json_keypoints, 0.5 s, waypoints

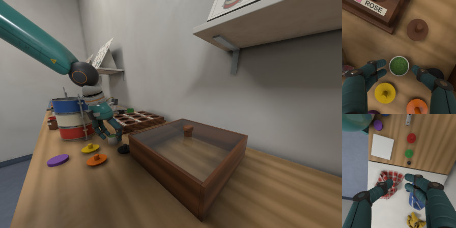R 290 -296 283, -1 0 -100, 97 24 -1, 24, tips 0 -21 145, 12 20 146, -12 20 147. L 296 531 34, 25 14 -96, 42 -91 -2, 54, tips 0 36 146, 12 -35 146, -12 -35 147. Base. Head 46 14. Camera 173 67 230, 68 70 -25, 72 -70 0
{"right": {"points": [290.4, -295.4, 402.7, 268.6, -301.1, 282.8, 310.9, -290.4, 282.6], "thumb": [0.0, -20.9, 145.1], "index": [11.5, 19.8, 146.3], "middle": [-11.5, 19.9, 146.5]}, "left": {"points": [265.7, 514.3, 148.6, 311.0, 497.5, 32.7, 280.1, 564.7, 34.5], "thumb": [0.0, 36.2, 145.8], "index": [11.5, -35.0, 146.5], "middle": [-11.5, -34.8, 146.6]}, "base": [0.0, 0.0, 0.000], "head": [0.800, 0.249]}

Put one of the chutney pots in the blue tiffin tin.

{"right": {"points": [290.2, -295.6, 402.7, 268.2, -301.3, 282.8, 311.0, -290.5, 282.6], "thumb": [0.0, -20.6, 145.0], "index": [11.5, 20.7, 146.7], "middle": [-11.5, 20.2, 146.6]}, "left": {"points": [265.7, 514.4, 148.6, 308.8, 502.7, 32.8, 282.6, 559.7, 34.4], "thumb": [0.0, 28.3, 143.9], "index": [11.5, -29.6, 145.5], "middle": [-11.5, -28.4, 145.7]}, "base": [-0.2, -0.1, 0.000], "head": [0.799, 0.249]}
